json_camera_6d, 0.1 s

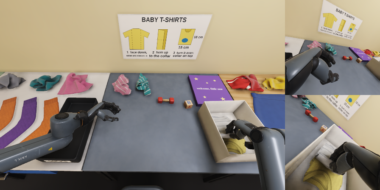R 437 195 604, 1 65 76, -3 -76 65, 0, tips 16 44 121, 25 59 124, 6 59 125, -13 53 121. L -127 94 595, 82 38 42, 0 75 -66, 32, tips 17 -22 124, 26 -71 125, 6 -71 125, -15 -71 120. Base. Head 0 49. Camera 658, 0 -66 -75
{"right": {"position": [0.437, 0.195, 0.604], "rotation": [-0.999, 0.029, -0.013, -0.030, -0.756, 0.654], "gripper": 0.000, "thumb": [0.016, 0.044, 0.121], "index": [0.025, 0.059, 0.124], "middle": [0.006, 0.059, 0.125], "ring": [-0.013, 0.053, 0.121]}, "left": {"position": [-0.127, 0.094, 0.595], "rotation": [0.570, -0.543, -0.617, -0.004, 0.749, -0.663], "gripper": 0.032, "thumb": [0.017, -0.022, 0.124], "index": [0.026, -0.071, 0.125], "middle": [0.006, -0.071, 0.125], "ring": [-0.015, -0.071, 0.120]}, "base": [0.000, 0.000, 0.000], "head": [0.002, 0.850]}

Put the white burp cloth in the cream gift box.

{"right": {"position": [0.437, 0.203, 0.606], "rotation": [-0.999, 0.030, -0.013, -0.031, -0.750, 0.661], "gripper": 0.000, "thumb": [0.021, 0.067, 0.109], "index": [0.024, 0.041, 0.117], "middle": [0.006, 0.048, 0.120], "ring": [-0.013, 0.053, 0.121]}, "left": {"position": [-0.127, 0.094, 0.595], "rotation": [0.570, -0.543, -0.617, -0.004, 0.749, -0.663], "gripper": 0.032, "thumb": [0.016, -0.022, 0.124], "index": [0.026, -0.070, 0.125], "middle": [0.006, -0.072, 0.125], "ring": [-0.015, -0.072, 0.121]}, "base": [0.000, 0.000, 0.000], "head": [0.000, 0.850]}
